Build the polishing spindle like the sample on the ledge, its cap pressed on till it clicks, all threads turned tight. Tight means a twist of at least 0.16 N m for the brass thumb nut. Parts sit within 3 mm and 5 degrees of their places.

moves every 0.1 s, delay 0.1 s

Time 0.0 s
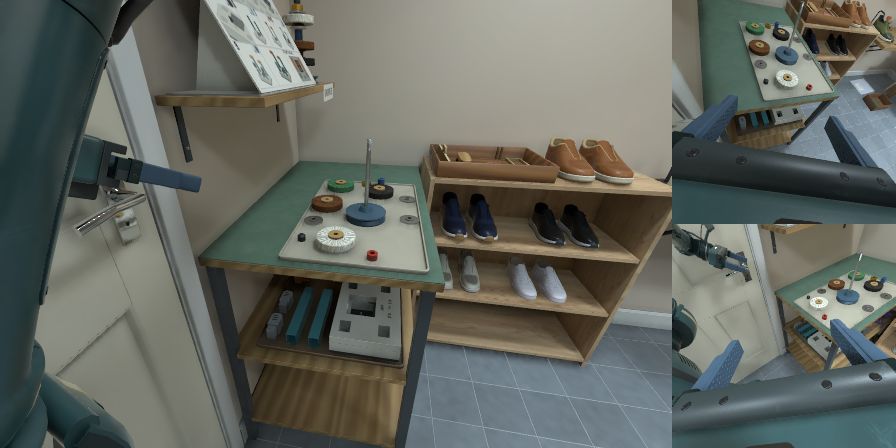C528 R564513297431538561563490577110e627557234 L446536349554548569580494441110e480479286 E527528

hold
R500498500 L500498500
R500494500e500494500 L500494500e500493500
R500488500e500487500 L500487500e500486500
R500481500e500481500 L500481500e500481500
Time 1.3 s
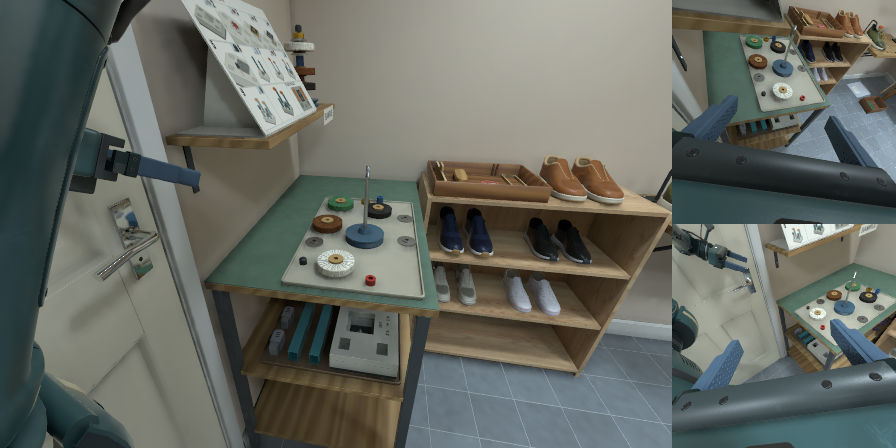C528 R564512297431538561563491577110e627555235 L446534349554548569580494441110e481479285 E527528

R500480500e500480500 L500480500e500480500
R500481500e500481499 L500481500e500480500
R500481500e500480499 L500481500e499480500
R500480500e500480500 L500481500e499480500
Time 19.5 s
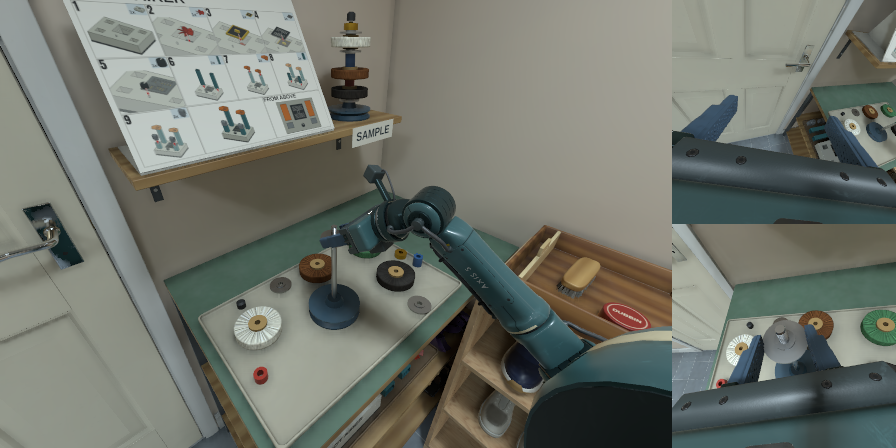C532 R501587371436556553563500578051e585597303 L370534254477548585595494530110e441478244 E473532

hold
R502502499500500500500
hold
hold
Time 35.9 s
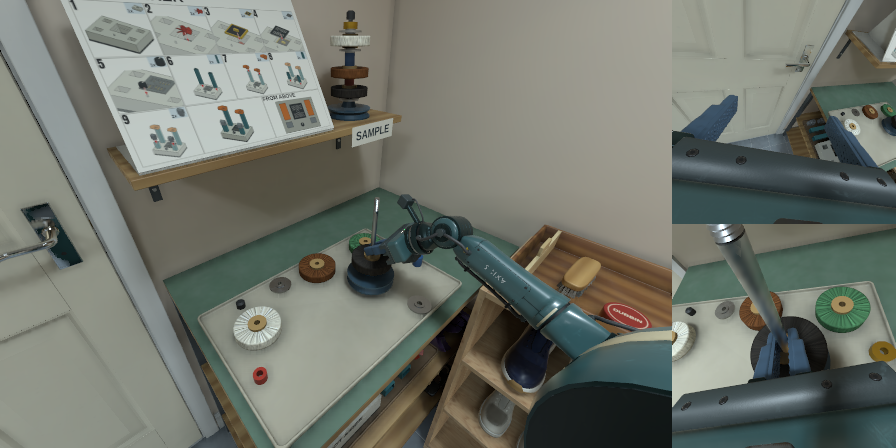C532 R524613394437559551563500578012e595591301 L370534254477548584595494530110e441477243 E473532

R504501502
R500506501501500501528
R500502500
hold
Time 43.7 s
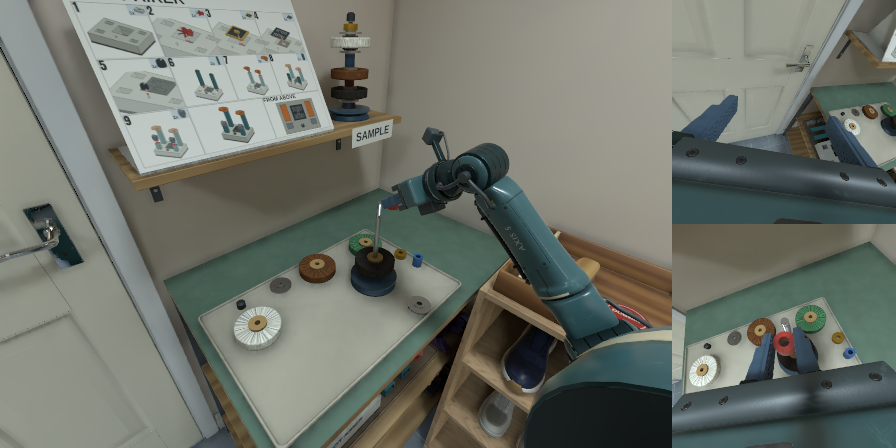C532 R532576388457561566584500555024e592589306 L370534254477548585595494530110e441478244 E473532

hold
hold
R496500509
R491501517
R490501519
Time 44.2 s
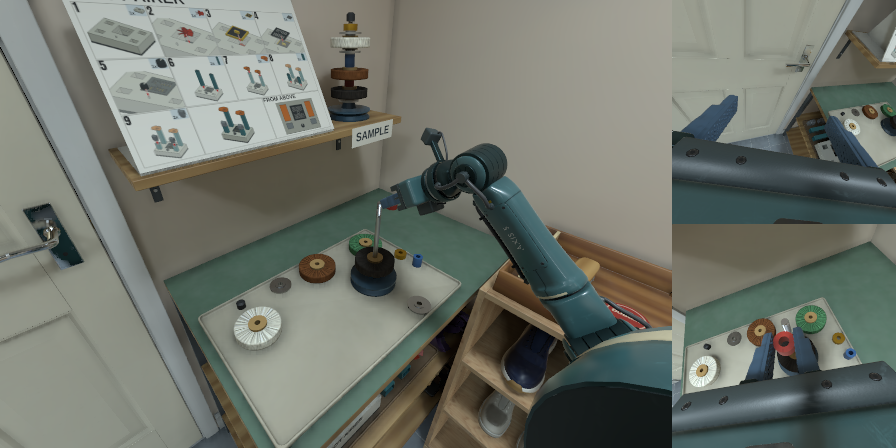C532 R531577389457561566584500555024e591588307 L370534254477548585595494530110e441478244 E473532

R491501517
R495502510
R497504505
R499504502
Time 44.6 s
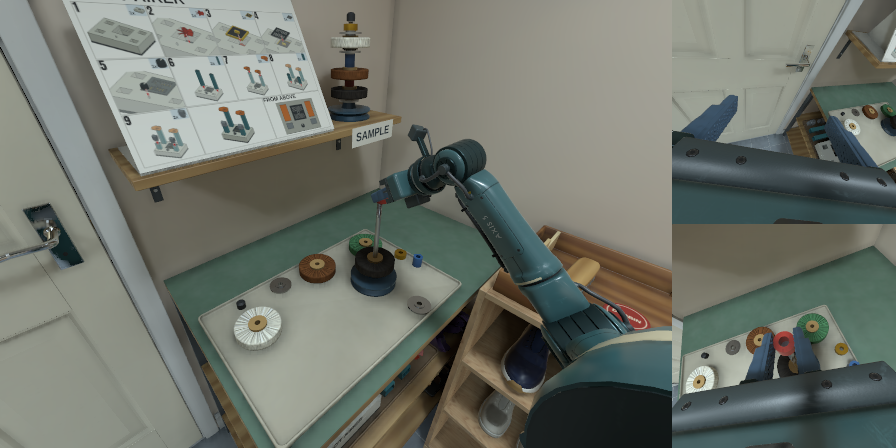C532 R527577396457561566584500555024e587587311 L370534254477548585595494530110e441478244 E473532

R499504501
R500505501
R500506500
R500504500
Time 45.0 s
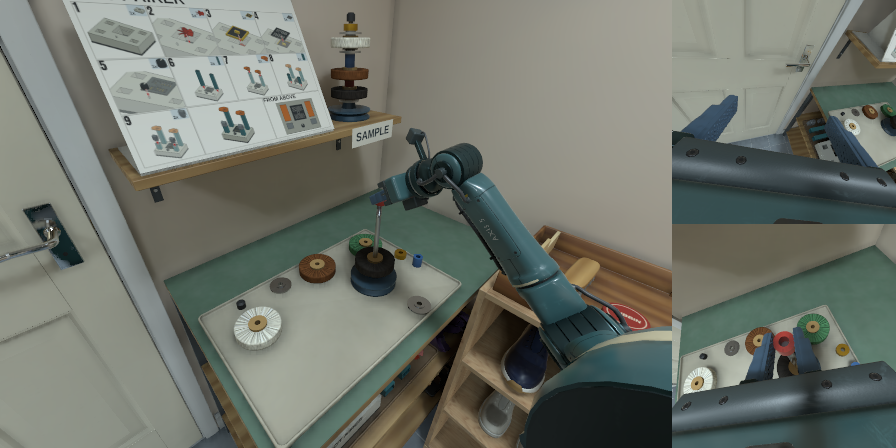C532 R526579397457561566584500555024e586588311 L370534254477548585595494530110e441478244 E473532

R501503500
R501502500
hold
hold
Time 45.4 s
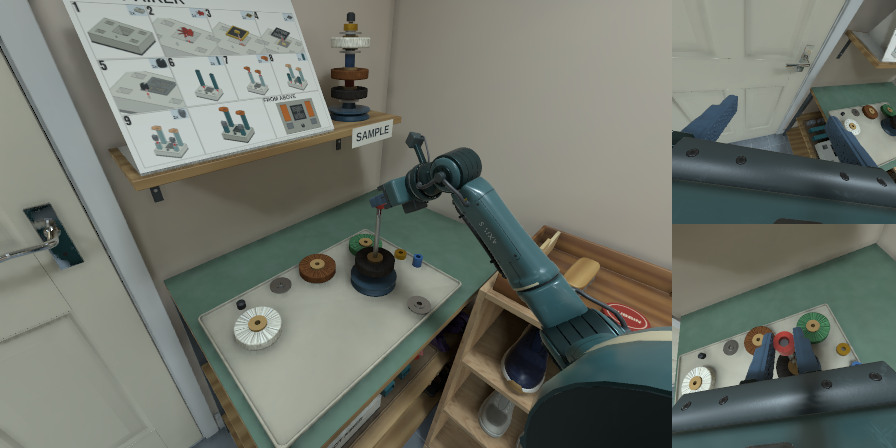C532 R527581397457561566584500555024e587589310 L370534254477548585595494530110e441478244 E473532

R501507499501501500500
R502513498
R502514498501500500500
R502512499
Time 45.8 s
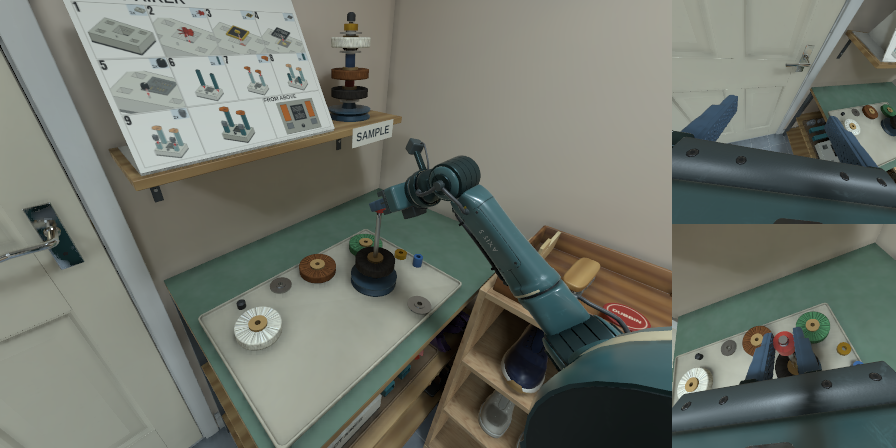C532 R527584397457560567584500554024e587590308 L370534254477548585595494530110e441478244 E473532

R501509499501500501500
R502507499501500501500
R502506499501500501500
R502505498501500501500
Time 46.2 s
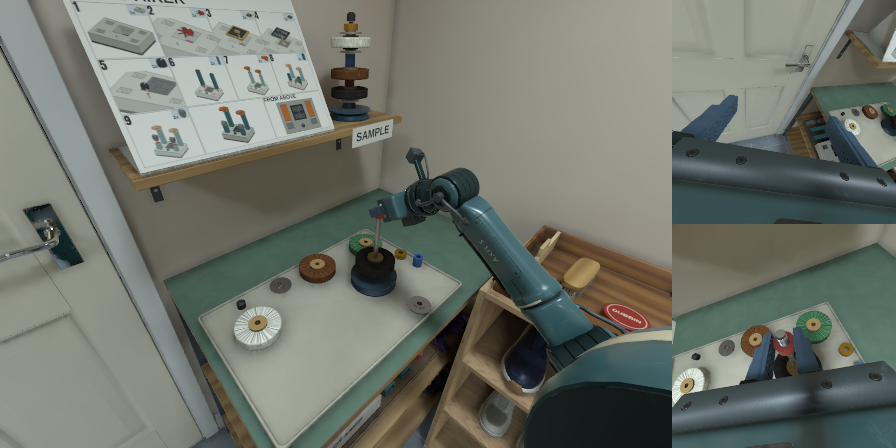C532 R527587397455558568584500555024e588592306 L370534254477548585595494530110e441478244 E473532

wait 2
R502502499
hold
R502504499
R501517500497500498500
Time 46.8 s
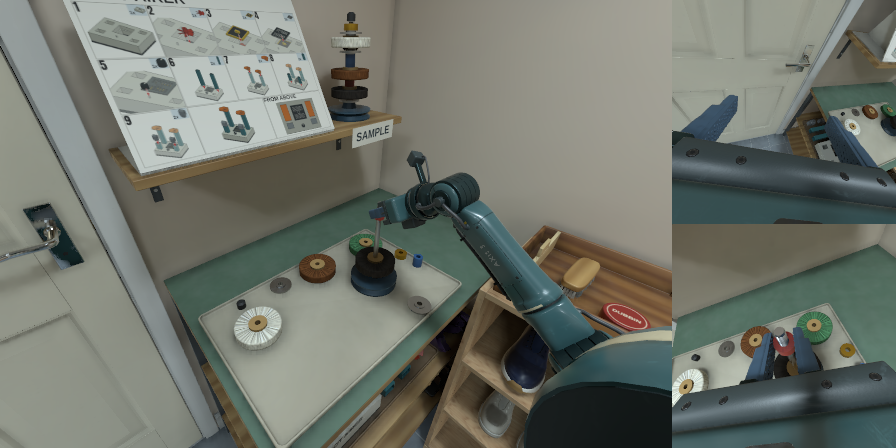C532 R527588397455556569584500555024e588593305 L370534254477548585595494530110e441478244 E473532

R500532501495501496500e495507497
R500542501496501497500e495512491
R500546501e497515486
R500544501e498514485
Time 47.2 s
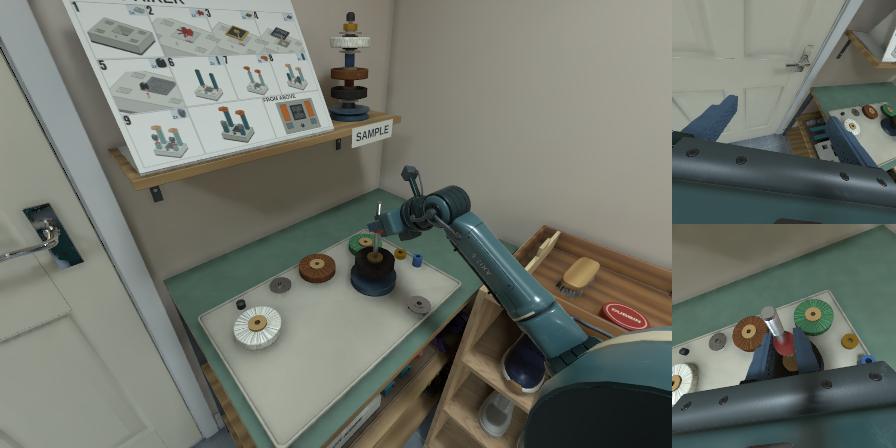C532 R526599397457561566584500554024e587596303 L370534254477548585595494530110e441478244 E473532

R500537501e497511488
R501527501
R501516501500500500522
R500507501
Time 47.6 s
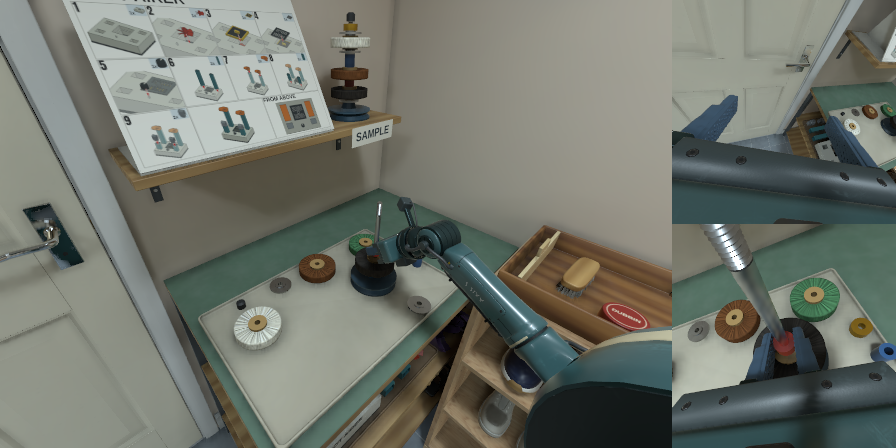C532 R527616397457561566584500554024e586601298 L370534254477548585595494530110e441478244 E473532

hold
hold
hold
hold
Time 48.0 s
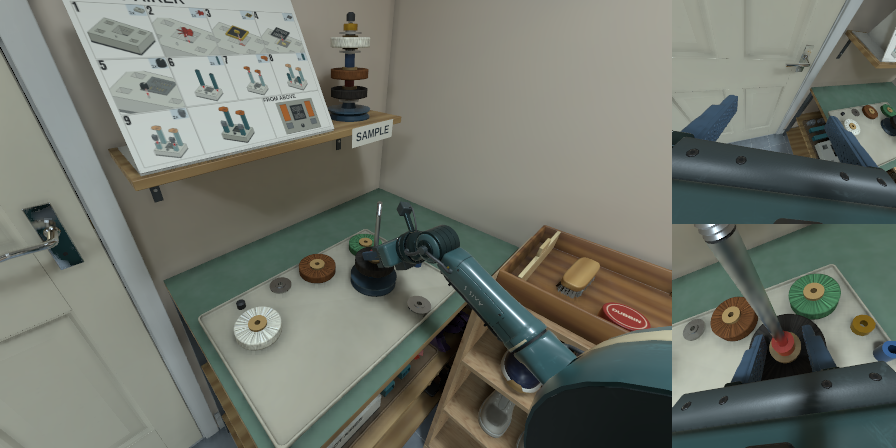C532 R527617397457561566584500554046e586601297 L370534254477548585595494530110e441478244 E473532

hold
hold
R500499501
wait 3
R506493491500500500514
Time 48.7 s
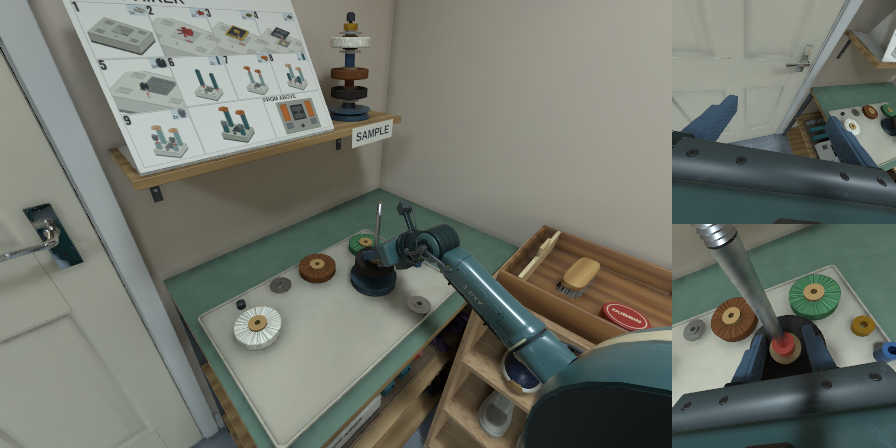C532 R527617397457561566584500554046e586601297 L370534254477548585595494530110e441478244 E473532

R511487480
R510483471500499500500
R502483469500498500500
R481492478500496500500
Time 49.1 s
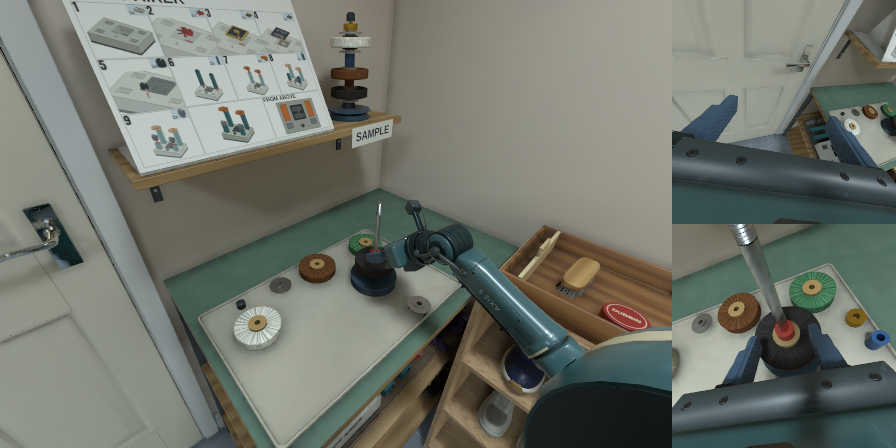C532 R530613391457561566584500554060e592600293 L370534254477548585595494530110e441478244 E473532

R462503490500494500500
R454509500501493500500
R453510506501493501500
R457509515500493501500
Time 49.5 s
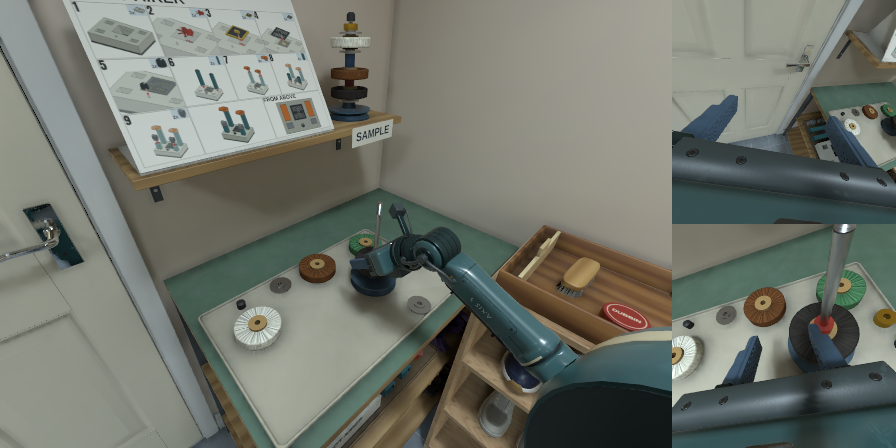C532 R517612384452561563579500561060e587602294 L370534254477548585595494530110e441478244 E473532

R461509523500493500500
R465509530501494500500
R471508532501495501500
R478506528500495501500
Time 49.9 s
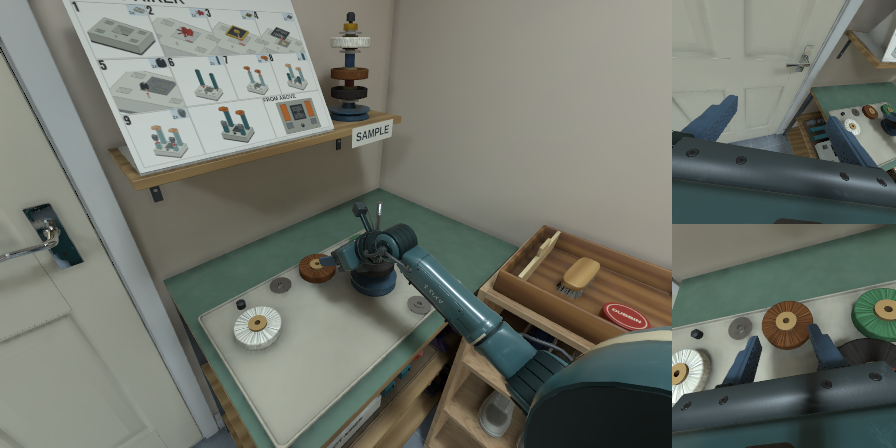C532 R499616393445560558573500569060e573602304 L370534254477548585595494530110e441478244 E473532

R485504521500496500500
R493502510
hold
R500500500
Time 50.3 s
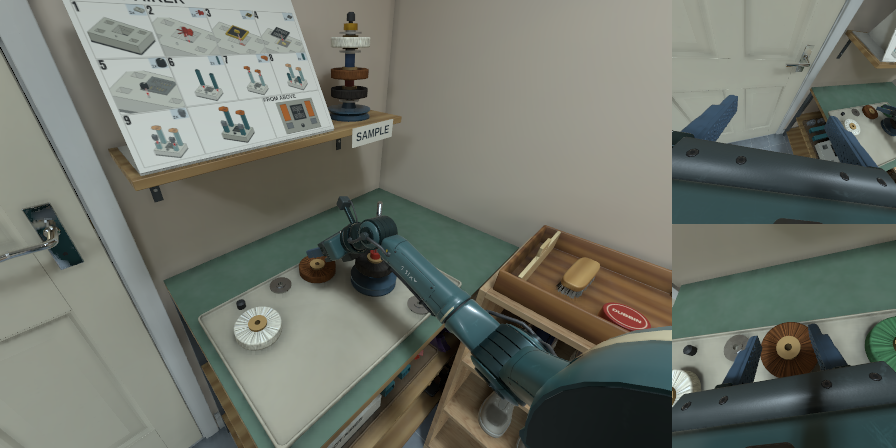C532 R492618402442560555569500573060e565598311 L370534254477548585595494530110e441478244 E473532

hold
R499502501
R496510503
R492518506
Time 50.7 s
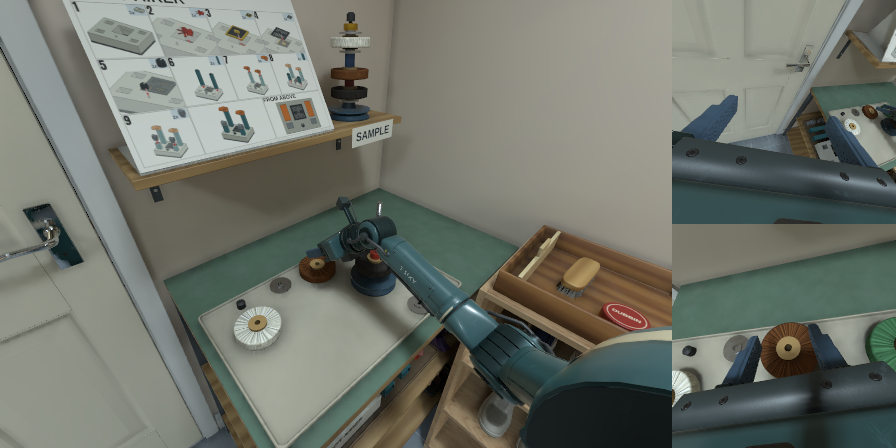C532 R491619402442560555569500573060e564598311 L370534254477548585595494530110e441478244 E473532

R492522506
R496521504
R499517501e493505496
R500512500
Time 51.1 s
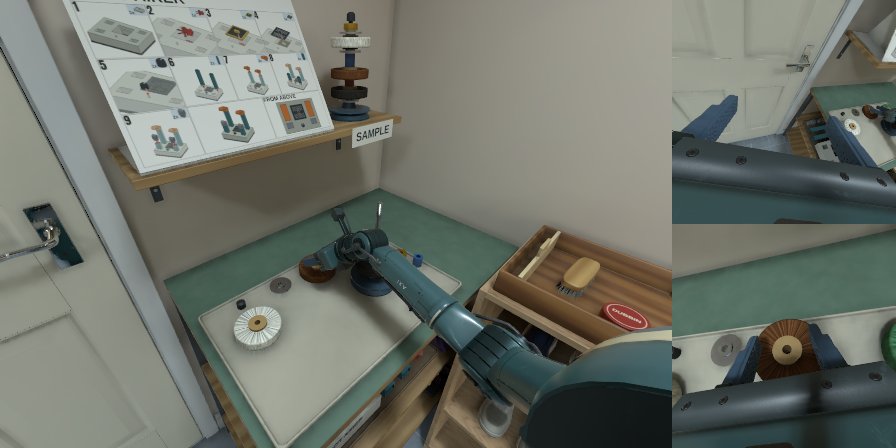C532 R489628404442560555569500573060e560599311 L370534254477548585595494530110e441478244 E473532

R500506500
hold
hold
R500500500500500500460
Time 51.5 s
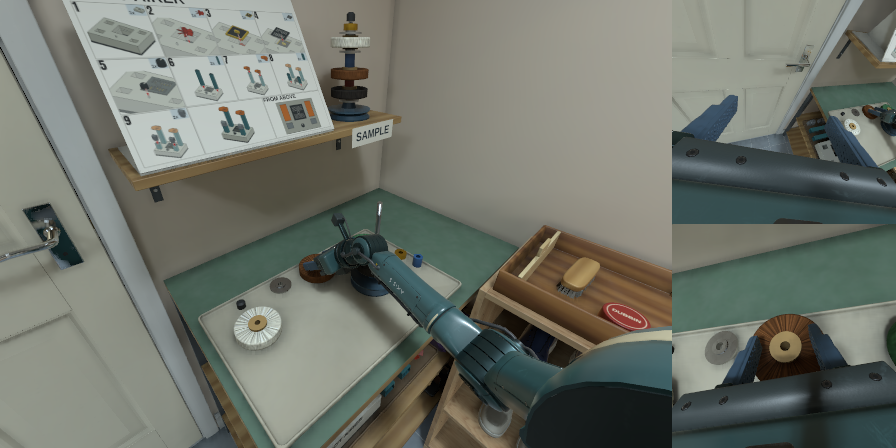C532 R488630404442560555569500573060e559600310 L370534254477548585595494530110e441478244 E473532

R500500500500500500460
R500500500500500500460
R500500500500500500460
R500500500500500500461
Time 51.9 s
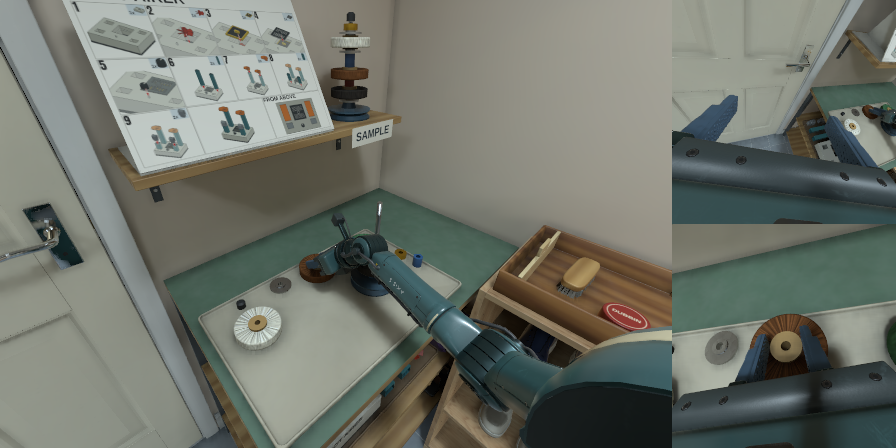C532 R488630404442560555569500573038e559600310 L370534254477548585595494530110e441478244 E473532

hold
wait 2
R501485500500501500500
R502470499
R507459499500502500500
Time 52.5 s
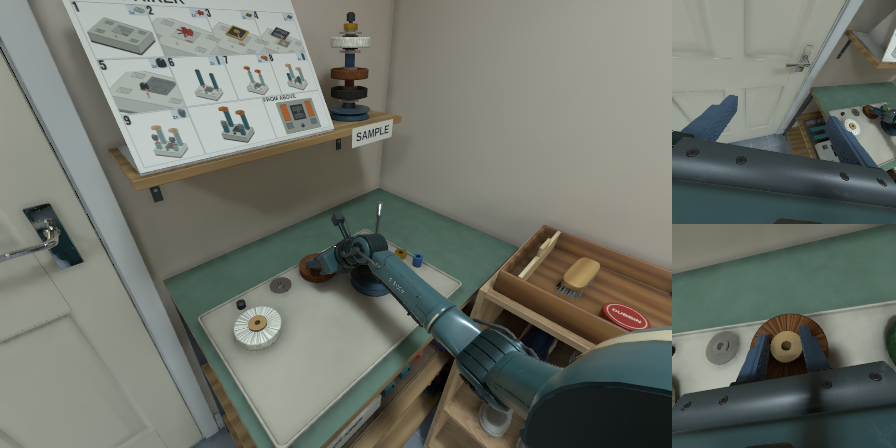C532 R489628404442560555569500572038e560600310 L370534254477548585595494530110e441478244 E473532

R511455498500504500500
R514451497500504500500
R516450496500504500500
R517449496500504500500e509489507
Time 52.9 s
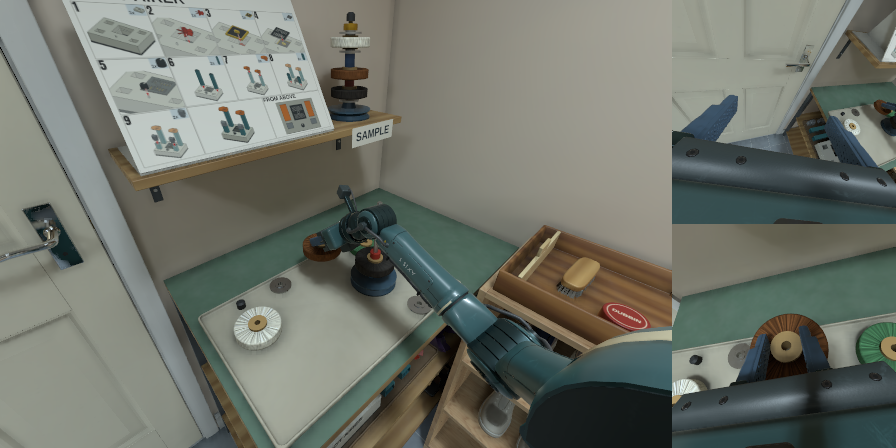C532 R493609403445560558573500569038e564597313 L370534254477548585595494530110e441478244 E473532

R517449496500504500500
R517450496500504500500
R519449496500504501500
R522452495500504500500
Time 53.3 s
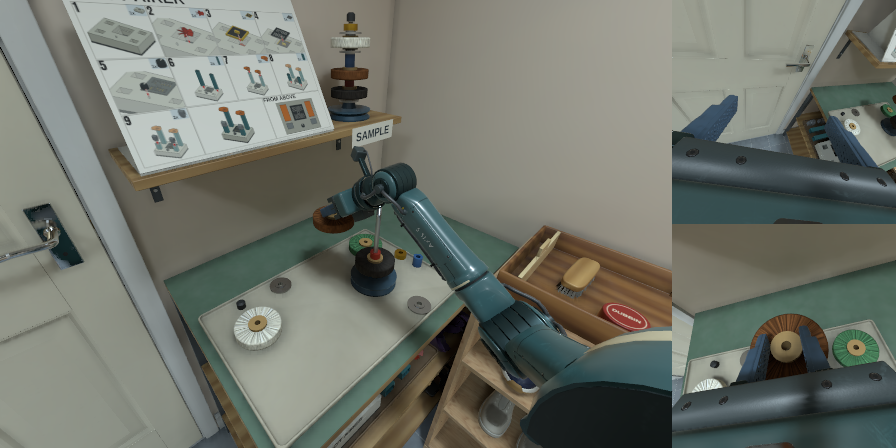C532 R501586402449560562577500564038e568591317 L370534254477548585595494530110e441478244 E473532

R527458494500505500500
R538475492500505500500e520494497
R546491490500505500500e528503488
R541501491500504500500
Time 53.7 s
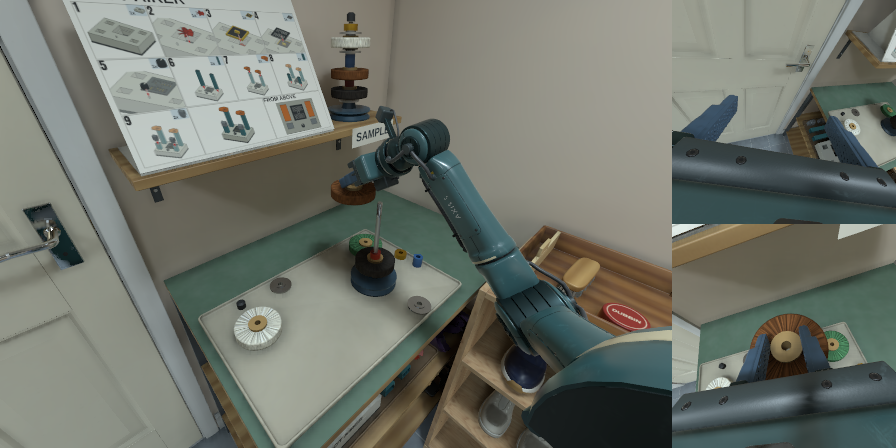C532 R514569399453560565581500558038e575585319 L370534254477548585595494530110e441478244 E473532

R530504493500503500500
R515503496
R505501499
hold
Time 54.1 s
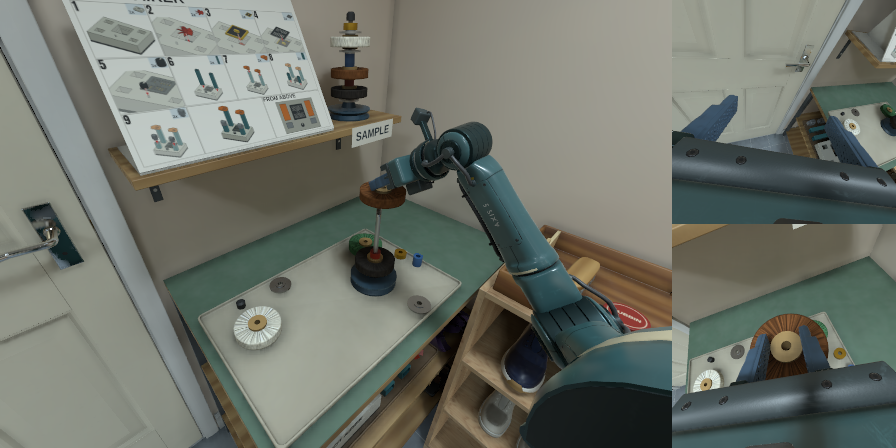C532 R527569396456560567584500554038e584586314 L370534254477548585595494530110e441478244 E473532

hold
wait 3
R499501500
hold
hold
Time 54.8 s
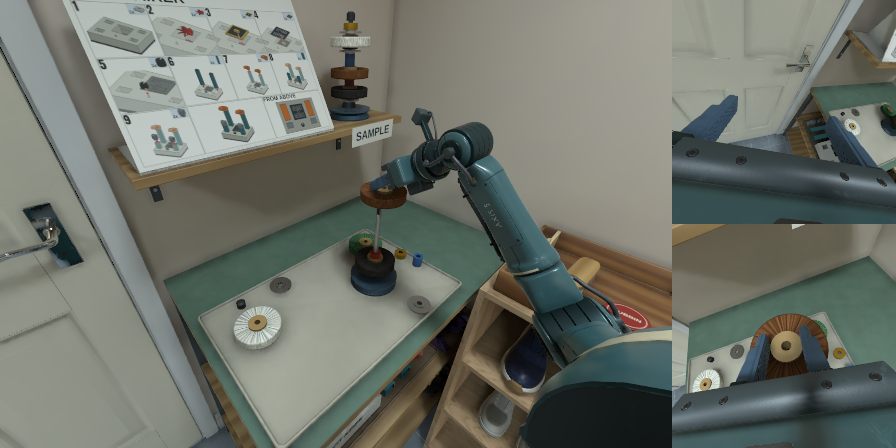C532 R527570396456560567584500554038e584586313 L370534254477548585595494530110e441478244 E473532

hold
R500502502
R499505503
R498506503
R498505502
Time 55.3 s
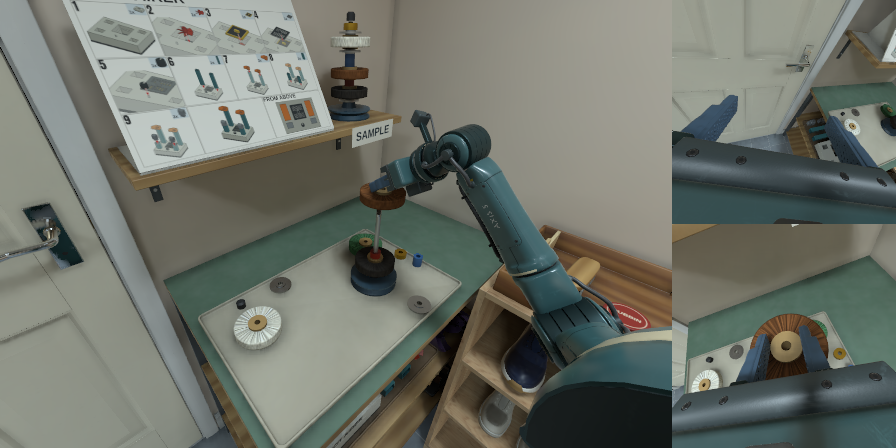C532 R527571397456560567584500554038e584586313 L370534254477548585595494530110e441478244 E473532

R499505501
R499507501
R500509501
R500510501
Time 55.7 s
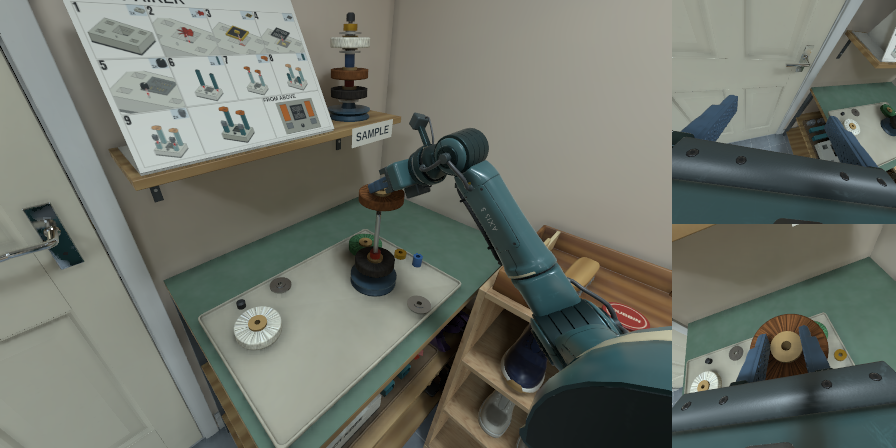C532 R527571397456559568584500554038e584587313 L370534254477548585595494530110e441478244 E473532

hold
hold
R500505500
R500501500
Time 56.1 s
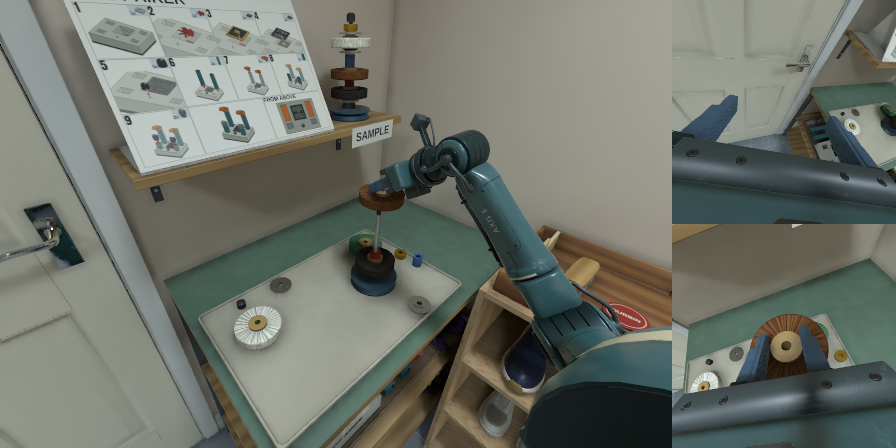C532 R527571397456558568584500554038e584587313 L370534254477548585595494530110e441478244 E473532

R501501501
R502503501
R501503501
R500503502
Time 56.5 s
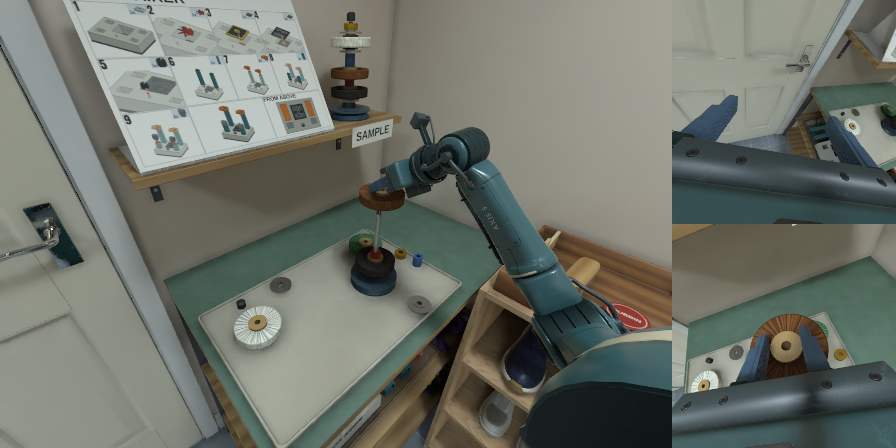C532 R527571397456559568584500554038e584587313 L370534254477548585595494530110e441478244 E473532

R499503501
R498503501
R498503500
R499503499
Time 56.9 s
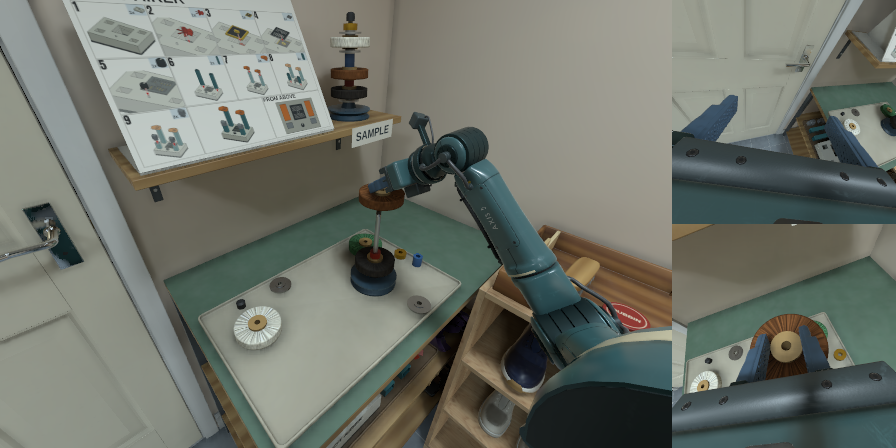C532 R526571397457559568584500554038e584586313 L370534254477548585595494530110e441478244 E473532

R499503498
R500503498
R501503499
R502503500
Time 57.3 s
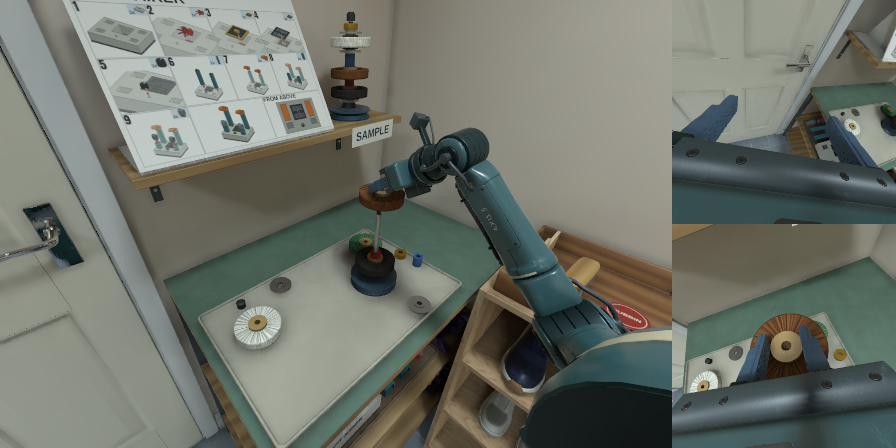C532 R527571397456559568584500554038e584587313 L370534254477548585595494530110e441478244 E473532

hold
R501503502
hold
R500504502
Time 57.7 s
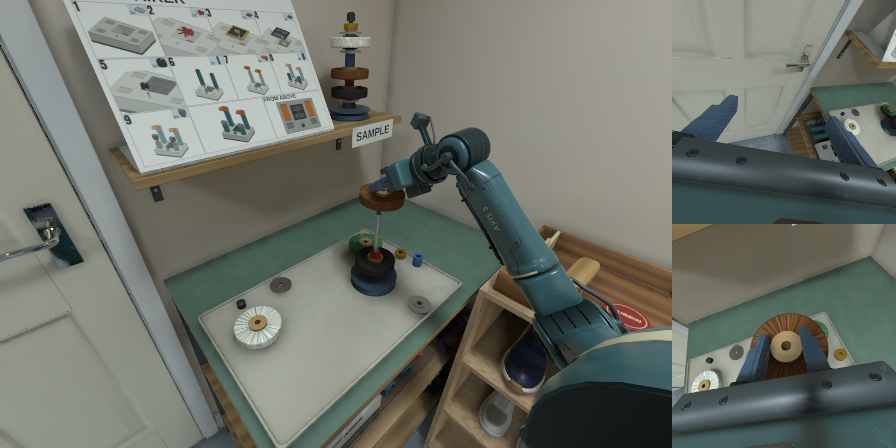C532 R527571397456559568584501554038e584587313 L370534254477548585595494530110e441478244 E473532

R499506501
R499508500
R500509500
hold
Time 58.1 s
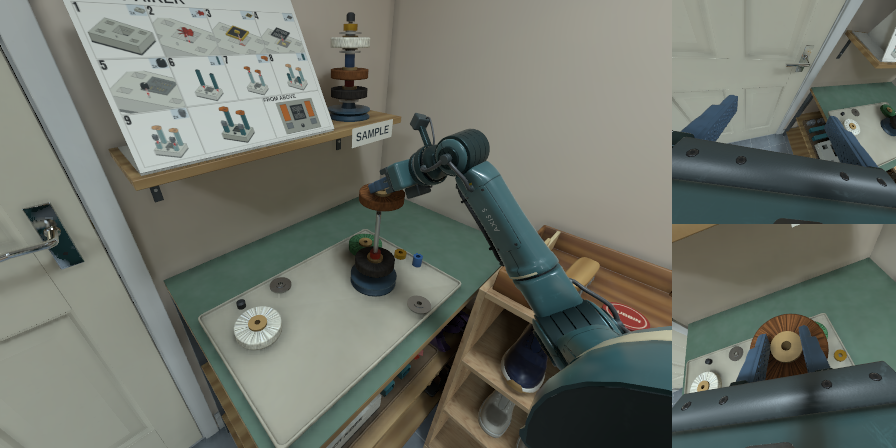C532 R527571397456558568584500554038e584587313 L370534254477548585595494530110e441478244 E473532

hold
R499504500
R500501500
R501501501
R502503501
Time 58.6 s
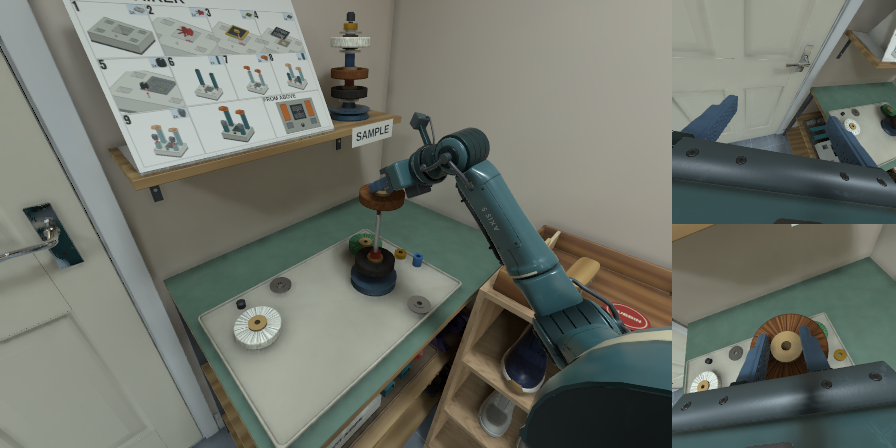C532 R527571397456559568584500554038e584586313 L370534254477548585595494530110e441478244 E473532

R501503502
R500503503
R498503502
R497503500
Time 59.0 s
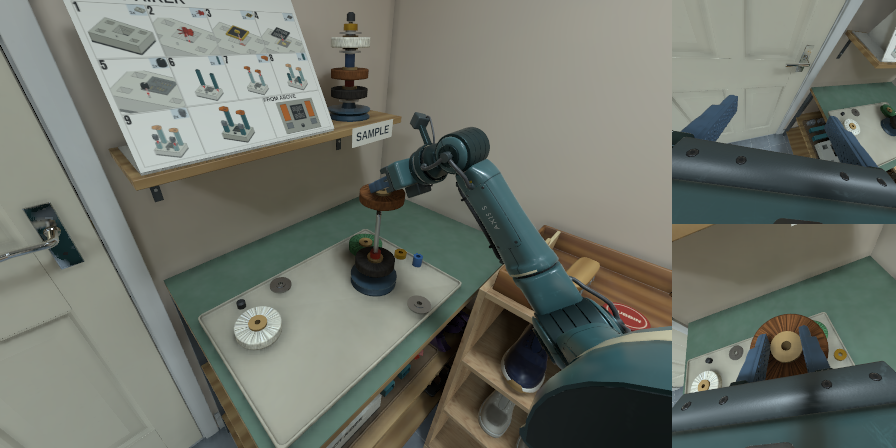C532 R527571398456559567584500554038e584586313 L370534254477548585595494530110e441478244 E473532

R496503498
R497503497
R499503497
R502500497
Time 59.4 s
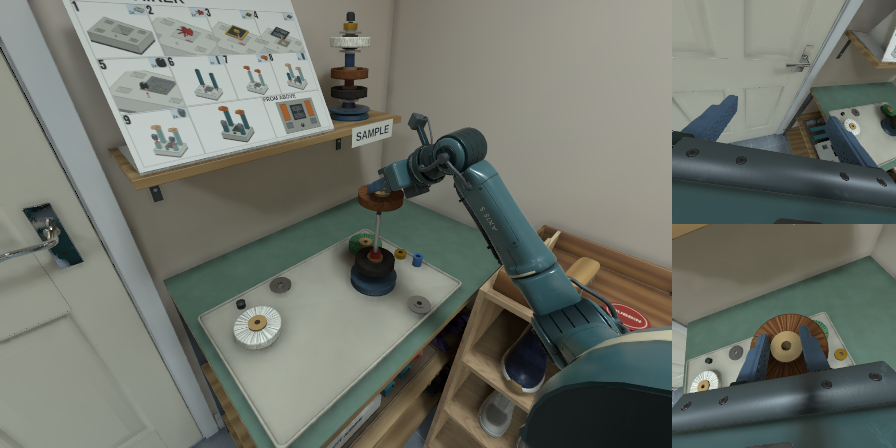C532 R526572397457560568584500554038e584587313 L370534254477548585595494530110e441478244 E473532

R504499498
R504499500
R503499502
R503499504
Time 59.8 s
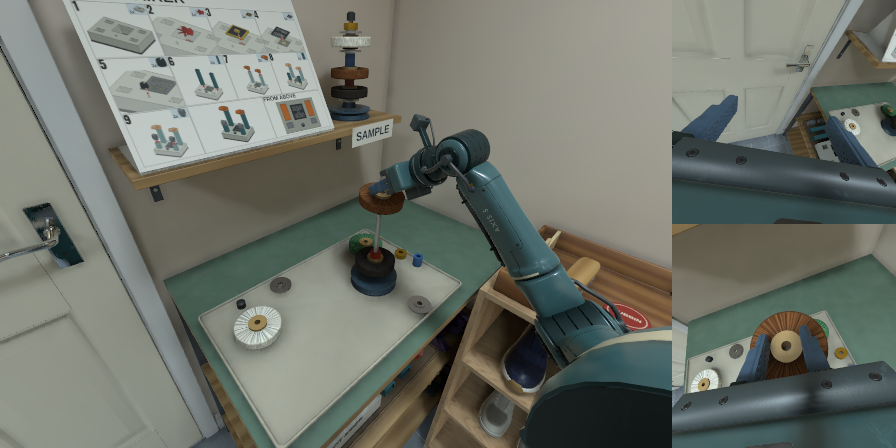C532 R527572396456560567584501555038e585587312 L370534254477548585595494530110e441478244 E473532

R501500505
R500500504
R501503502e497503499
R501505500
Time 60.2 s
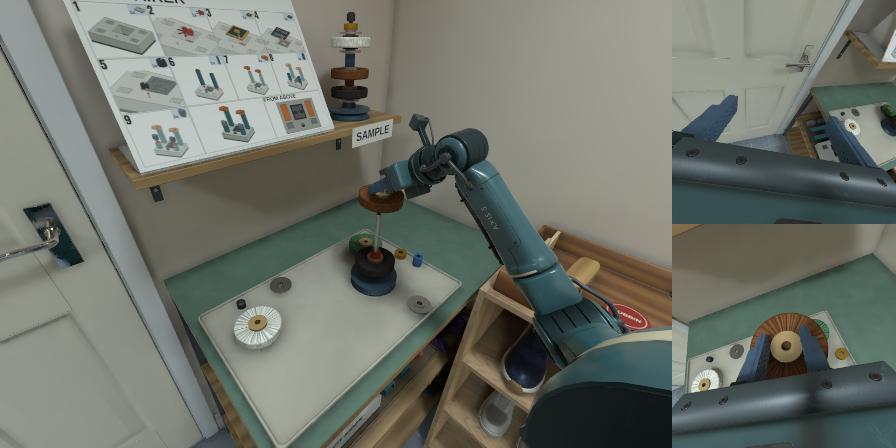C532 R527572397456560567584501555037e584586313 L370534254477548585595494530110e441478244 E473532

hold
R501501500
hold
hold
R502507499501500500500
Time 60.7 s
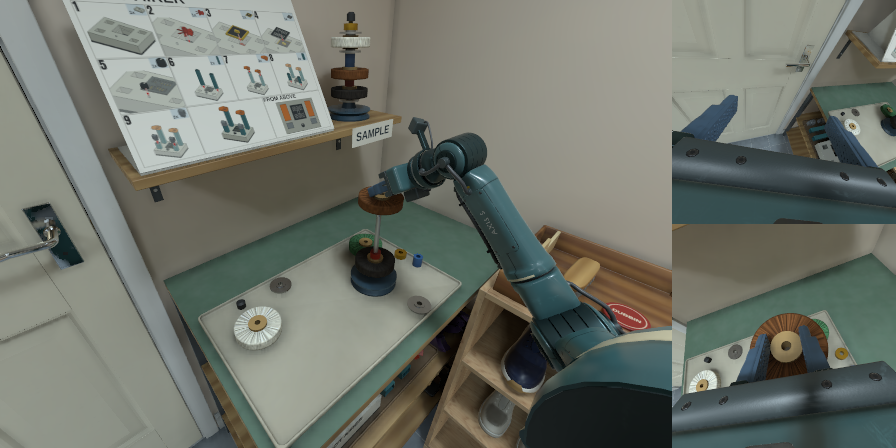C532 R526574397456560567584500554037e584588312 L370534254477548585595494530110e441478244 E473532

R503513498
R503514499
R502514499
R502516499499500499500
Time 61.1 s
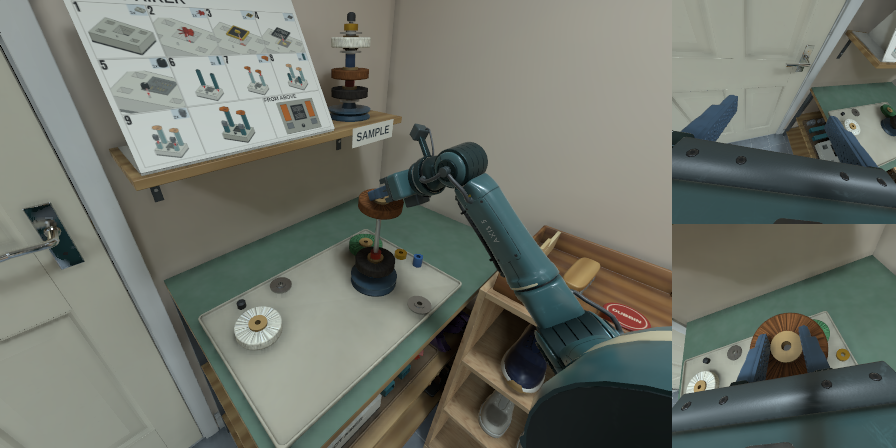C532 R527576397455557569584500555037e585590310 L370534254477548585595494530110e441478244 E473532

R502511499
R503507498500500500500
R502509498
R502510499
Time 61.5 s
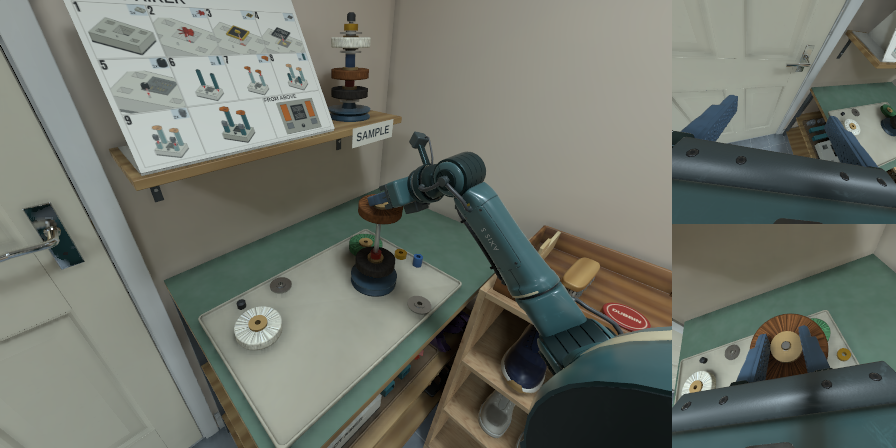C532 R527579397455556569584500555037e586592308 L370534254477548585595494530110e441478244 E473532

hold
hold
R502503500496501498500
R501498501495501497500
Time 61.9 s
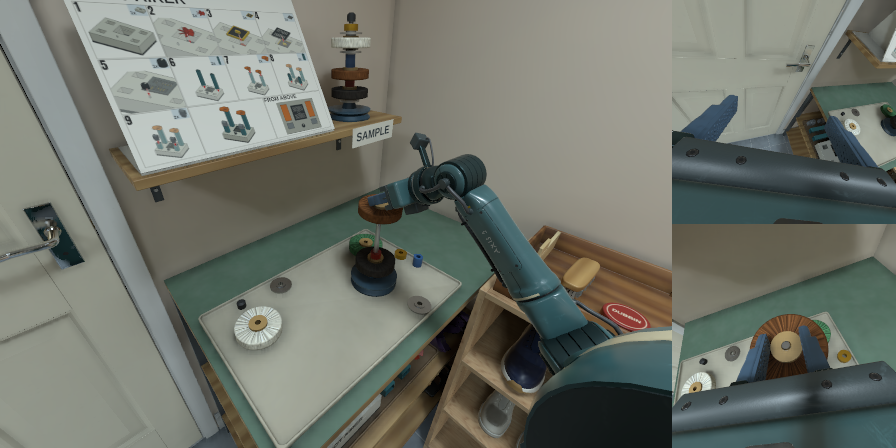C532 R527579397454555570584500555037e586592308 L370534254477548585595494530110e441478244 E473532

R502494499498500498500
R504492497501500500500
R503499497
R502505498501500501500
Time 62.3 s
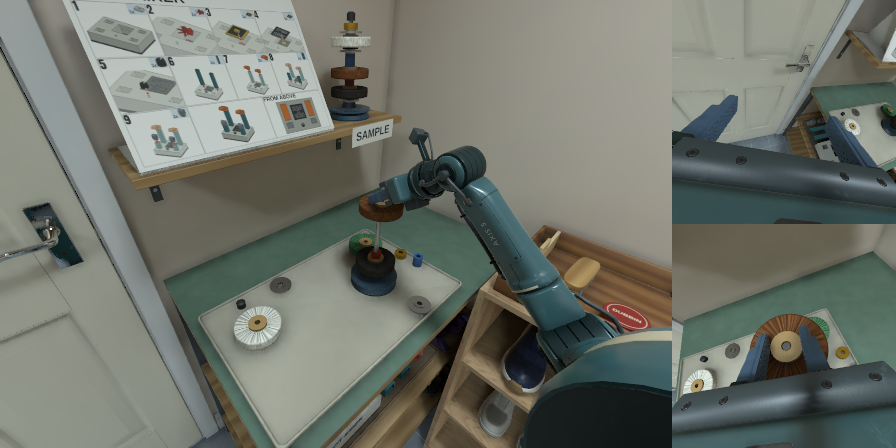C532 R527578396456558568584500554037e586590309 L370534254477548585595494530110e441478244 E473532

R502508499
R502507499500500500500
R502506498
R502505498501500500500
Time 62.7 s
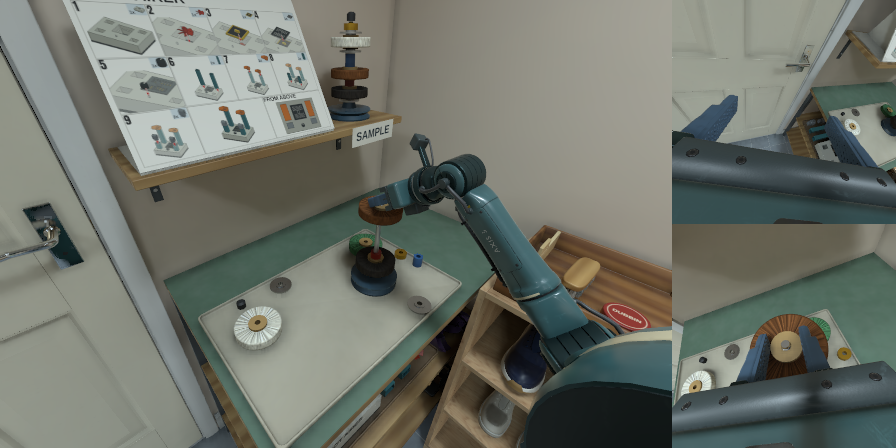C532 R527580396455556569584500555037e586592308 L370534254477548585595494530110e441478244 E473532

R502504498
hold
hold
R501515500497501498500
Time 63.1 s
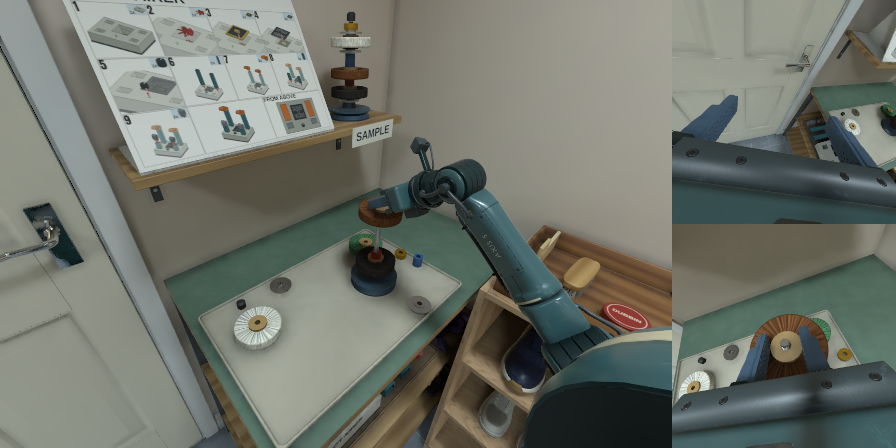C532 R527581396454555570584500555037e587593306 L370534254477548585595494530110e441478244 E473532

R500528502496501497500
R500540502496500497500e496512491
R501543501
R501539501
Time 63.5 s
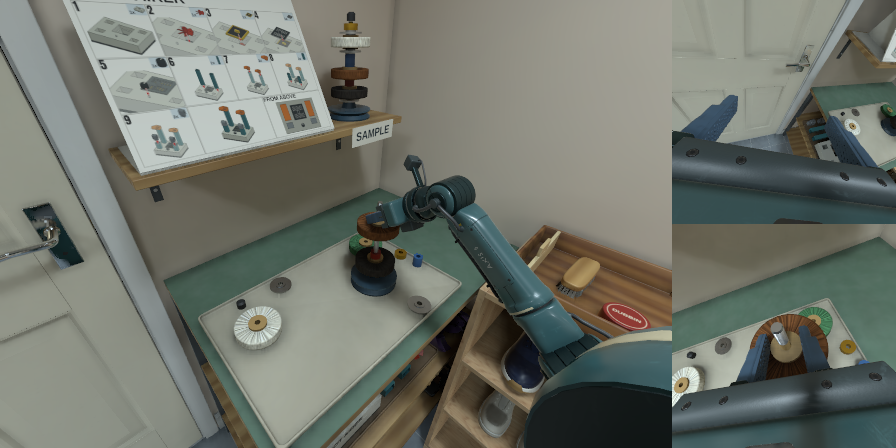C532 R526593397456559567584500555037e585595305 L370534254477548585595494530110e441478244 E473532

R501531501
R501522501
R501514501500500500523
R501507501
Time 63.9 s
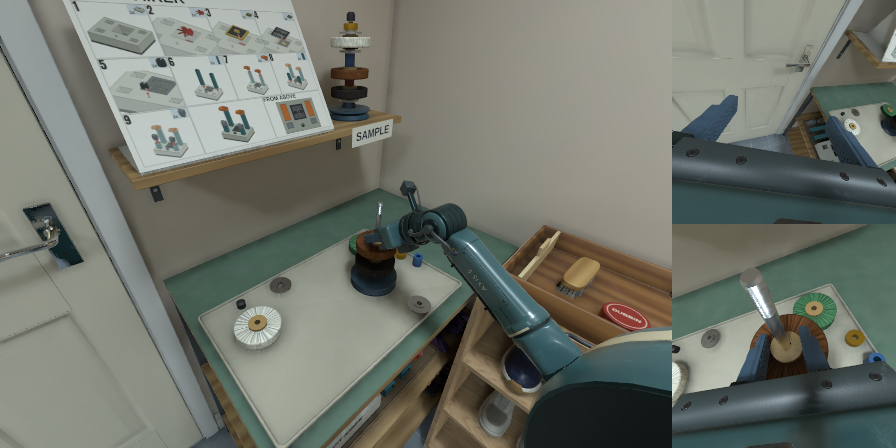C532 R526605397456559567584500555038e585600300 L370534254477548585595494530110e441478244 E473532

hold
hold
R500500499
hold
